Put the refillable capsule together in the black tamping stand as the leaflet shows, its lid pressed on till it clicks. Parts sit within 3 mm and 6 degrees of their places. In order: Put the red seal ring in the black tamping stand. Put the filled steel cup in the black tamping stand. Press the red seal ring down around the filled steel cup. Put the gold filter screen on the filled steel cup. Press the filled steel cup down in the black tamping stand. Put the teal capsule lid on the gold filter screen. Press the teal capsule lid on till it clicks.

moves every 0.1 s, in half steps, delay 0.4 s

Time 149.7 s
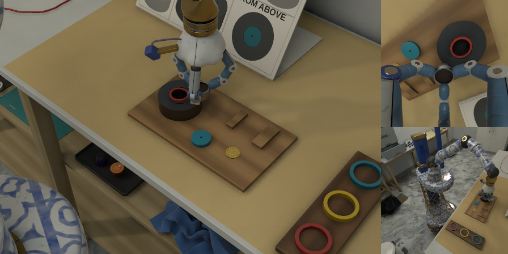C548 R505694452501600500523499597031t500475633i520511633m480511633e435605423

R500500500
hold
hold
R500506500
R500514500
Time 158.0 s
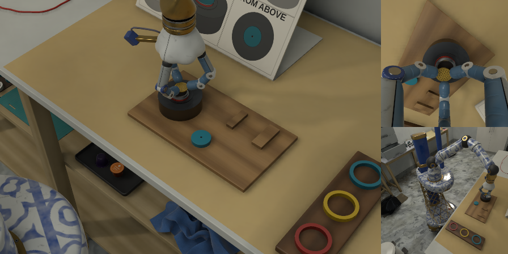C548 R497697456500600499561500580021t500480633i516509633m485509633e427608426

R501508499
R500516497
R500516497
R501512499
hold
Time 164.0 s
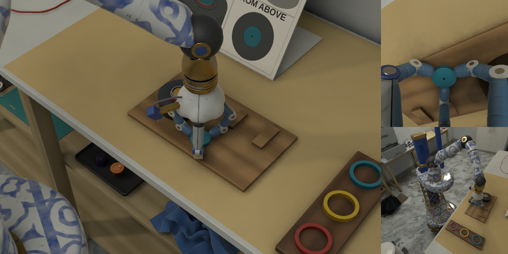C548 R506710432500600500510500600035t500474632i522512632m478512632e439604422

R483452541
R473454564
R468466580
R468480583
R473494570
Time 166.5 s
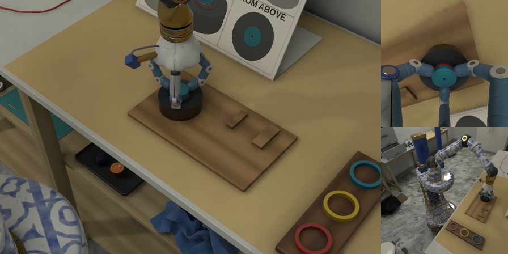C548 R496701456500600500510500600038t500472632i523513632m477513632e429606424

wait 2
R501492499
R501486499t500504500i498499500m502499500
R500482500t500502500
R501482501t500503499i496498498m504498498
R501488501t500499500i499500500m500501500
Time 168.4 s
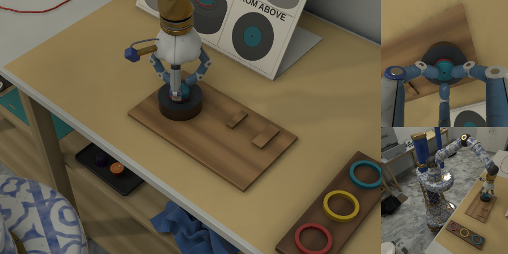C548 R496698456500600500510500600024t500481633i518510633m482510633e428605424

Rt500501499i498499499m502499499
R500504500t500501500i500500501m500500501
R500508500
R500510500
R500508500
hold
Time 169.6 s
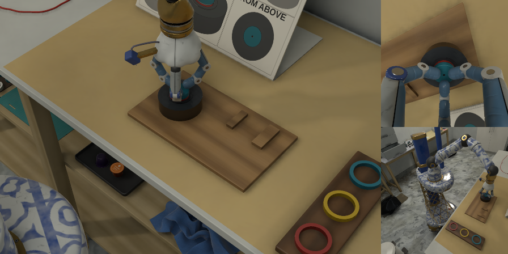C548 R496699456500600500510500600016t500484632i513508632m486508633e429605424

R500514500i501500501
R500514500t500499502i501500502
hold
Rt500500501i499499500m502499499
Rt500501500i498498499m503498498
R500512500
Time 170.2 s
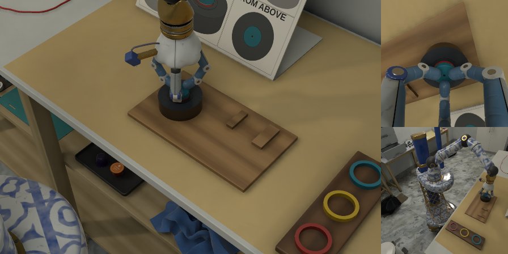C548 R496700456500600500510500600016t500485631i514508631m486508632e429606424

R500498500
R500478500m501499500
R499450499501500499500t500495505i506503506m494503506
R496430496504500496500t500479513i519511513m481511513
R492424488512500492500t500469515i527516515m472516515
R488426481520500486500t500473510i523514510m475514510e461424444
R481432471525500482500i515509504e452416429
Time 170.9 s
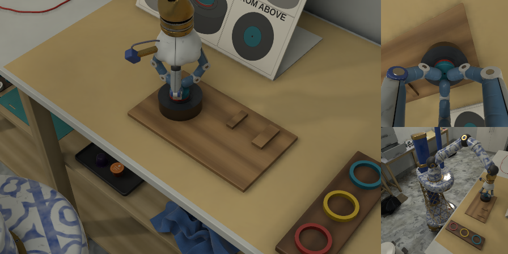C548 R496695456500600501510499600013t500485632i513507631m488507632e428603423

R476440465526498481500e449420419
R470446460526500481500
R467450454525500482500
R470460457519500485500t500499500
R478470465513500490500
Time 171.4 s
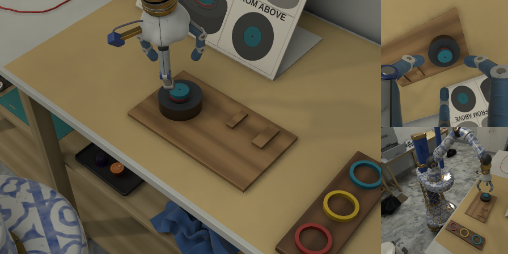C548 R492676451513597519508480598078t500453647i541523646m459523646e417584407

R489484483
R497494494501500499500
hold
hold
R509512516493500504500t500503500i498499500m502499500
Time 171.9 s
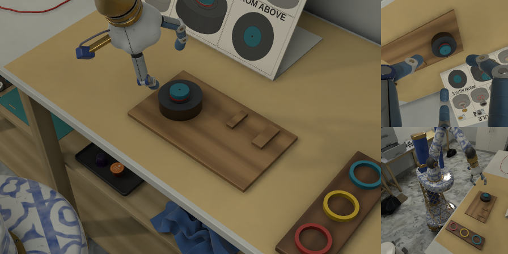C548 R486667442523591535505463593080t500452647i542524646m459524646e410571386

R520528530484500509500t500508495i493496495m507496495
R529542542478500515500t500512490i490494491m510494490
R531546542474500519500t500512488i489494489m511494488
R529550539473500520500t500507493i495497494m505498494
R527554538473500520500t500502497i496498494m504498495
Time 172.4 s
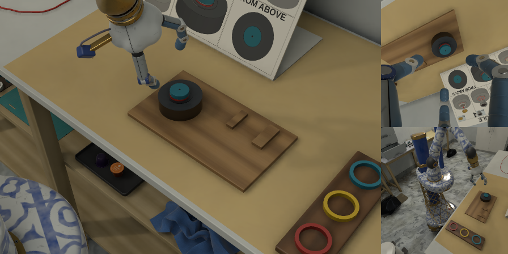C548 R488669445521593530506468595074t500455646i539523645m461522645e411574393

R523562530475500518500t500499500
R519570526481500515500t500499500
R511564514490500510500t500501498m500500499
R505548506t500502500i498499499m502499499
R501524501t500501500i501500500m499500500
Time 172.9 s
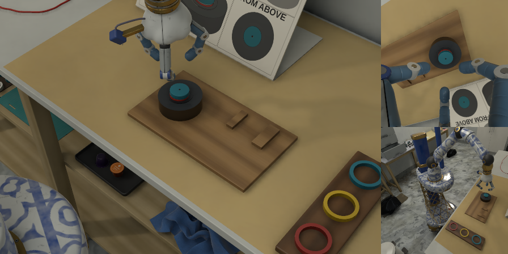C548 R494682454505600507509493599050t500467635i528517634m472517634e421590413

R500508500t500501499i501500500
Rt500501498i501500501
hold
R500500500
R500508500
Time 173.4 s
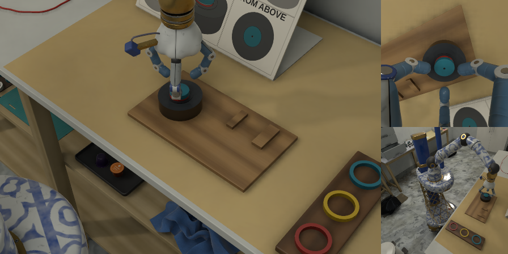C548 R496695456500600500509500600048t500467635i527516632m473516632e429603422

R499518499
R500526497
R501526499
R500522500
R500514500
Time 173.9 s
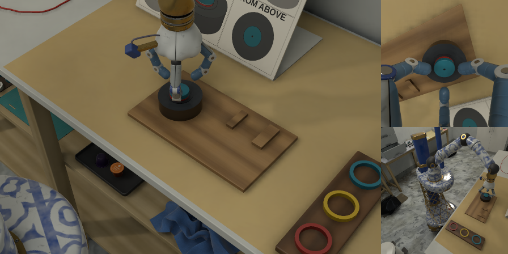C548 R496696456500600500509500600048t500468633i528516633m472516633e429603422

R500508500
R500502500
hold
Rt500502500i498499500m503499500
Rt500504500i496498500m504498500
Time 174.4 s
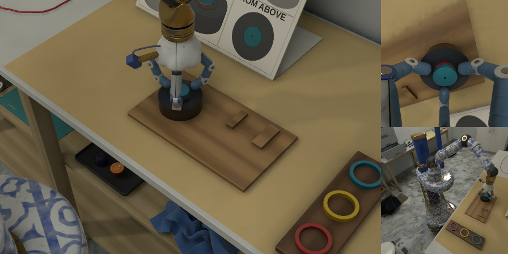C548 R496701456500600500509500600048t500468633i528516633m472516633e430606424

Rm504498500
Ri495497500m504497500
Rt500505500i495497500m504498500
Rt500506500i495497500m504498500
Ri499500500m501500500
Rt500501498i497498497m503498498
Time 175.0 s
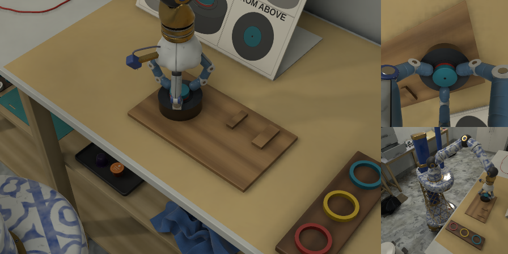C548 R496702456500600500509500600041t500472633i525514633m476514633e430606424

Ri495497496m504497497
Ri495497497
Ri497498499m503499499
hold
hold
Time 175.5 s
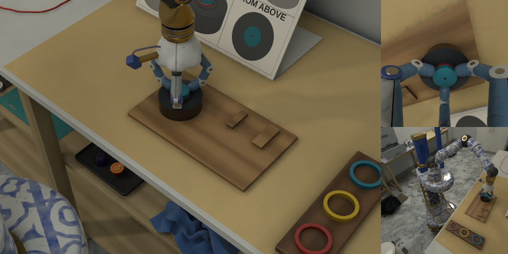C548 R496702456500600500509500600035t500474633i522513632m478513632e430606424

hold
hold
R500498500
R500494500
R500492500
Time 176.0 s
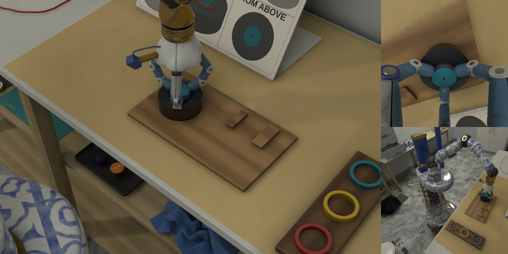C548 R496702456500600500509500600036t500474632i522512633m478513632e430606424

R499494499
hold
R500498500
hold
hold
R501502499
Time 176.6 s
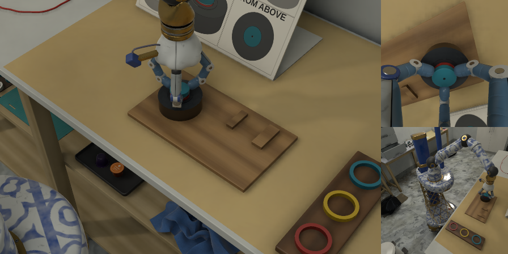C548 R496700456500600500509500600036t500474632i522512633m478513632e430605424

R501506499
R500506500
R499504499t500501500i498499499m502499499
R499502499i499500500m501500500
Rt500499500i501500500m499500500
R500500500t500498500i501501500m499501500
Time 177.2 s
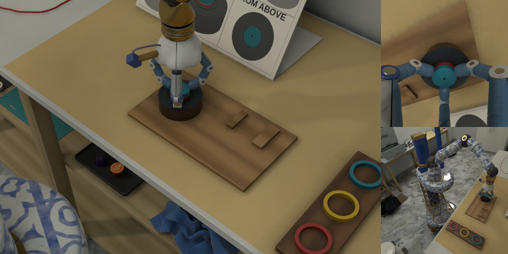C548 R497701456500600500509500600036t500474632i522512633m478513632e430606424

Rt500497500i502501500m498501500
Rt500497500i502501500m498501500
Ri502501500m498501500
Rt500499500i502501500m498501500
hold
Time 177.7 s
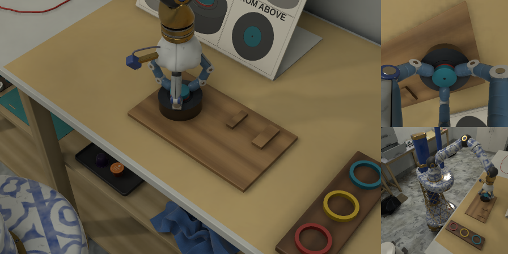C548 R496702456500600500509500600038t500473632i523513633m477513633e430606424

hold
R500484500
R500466500t500497502i503502502m497502502
R499446499501500499500t500494506i508505508m492505508
R499432496504500496500t500488513i512507513m488507513
R492424488512500492500t500486512i513507511m490506510
R486426480520500486500t500490507i508505506m492505506
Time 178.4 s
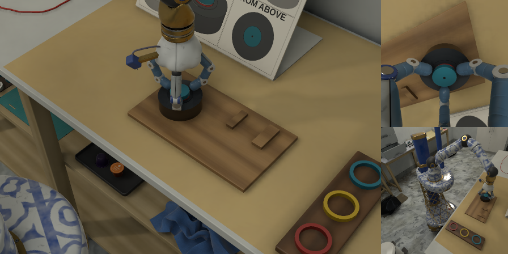C548 R496699456500600500509500600044t500470632i526515633m474515633e429604423

R478432471525500482500t500495502
R474440464526500481500t500498500
R471446458526500481500
R469452455525500482500t500499500
R471460458519500485500t500499500
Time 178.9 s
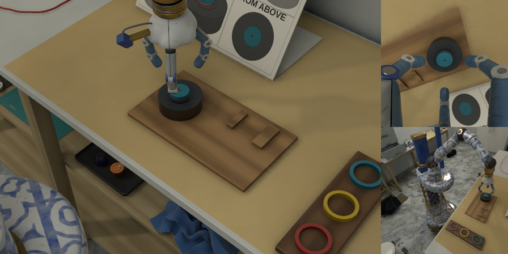C548 R495681453508599512509487599076t500454647i541523646m460523646e420588411

R477470467513500490500
R488484481
hold
R501498501499500499500
hold
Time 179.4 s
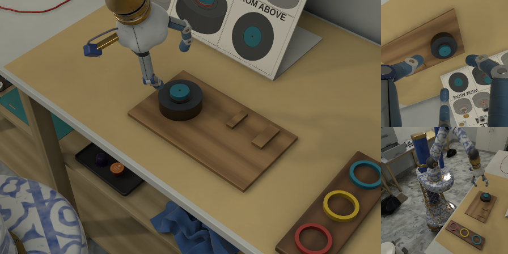C548 R488669444522592532505466594079t500453646i541524647m459524646e411573390

hold
R500500500
hold
hold
hold
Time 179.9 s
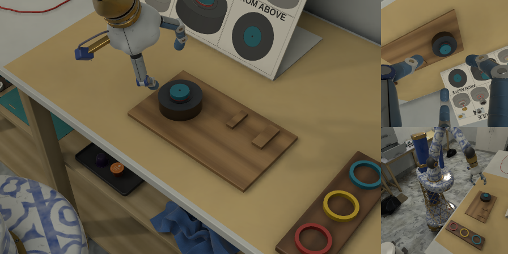C548 R487667442524591535504463593079t500452646i541524647m459524646e410570385

hold
hold
hold
hold
hold
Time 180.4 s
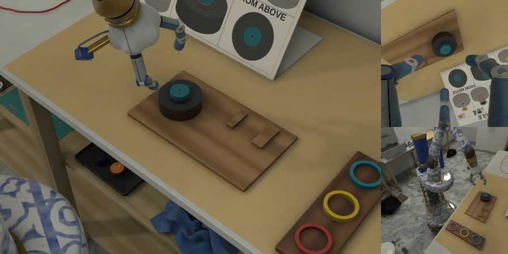C548 R486667442524591535504463593079t500452646i541524647m459524646e410570385

hold
hold
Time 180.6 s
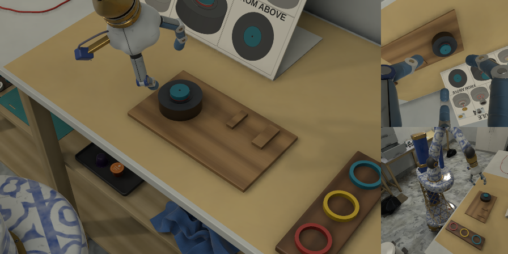C548 R486667442524591535504463593079t500452646i541524647m459524646e410570385

hold
hold
hold
R500500500
done
